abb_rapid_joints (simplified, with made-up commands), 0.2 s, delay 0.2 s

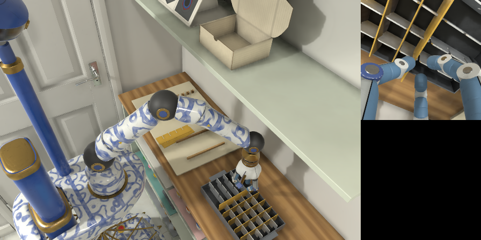R joints 31 41 -11 82 7 55 -127, 484 -347 87, 1 -5 -100, 11 99 -4, 19, tips 0 -17 147, 16 9 147, -15 9 147. Torso joints 540. Base. Camera -97 -723 1126, 41 57 -72, 80 -60 -1
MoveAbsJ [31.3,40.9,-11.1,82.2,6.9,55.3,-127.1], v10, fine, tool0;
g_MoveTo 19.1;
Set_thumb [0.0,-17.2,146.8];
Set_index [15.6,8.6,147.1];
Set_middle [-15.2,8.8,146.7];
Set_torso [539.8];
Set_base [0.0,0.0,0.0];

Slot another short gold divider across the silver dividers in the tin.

g_MoveTo 2.5;
Set_thumb [0.0,-9.2,146.8];
Set_index [6.6,3.9,147.2];
Set_middle [-7.8,4.4,146.7];
Set_base [0.0,0.1,0.0];
